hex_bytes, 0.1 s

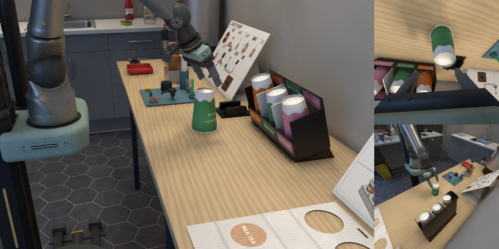R 68 324 1134, 43 87 24, -51 1 86, 87. Camera 502, 0 39 92, 100 0 0

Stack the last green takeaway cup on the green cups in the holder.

8398627F482887085C34D
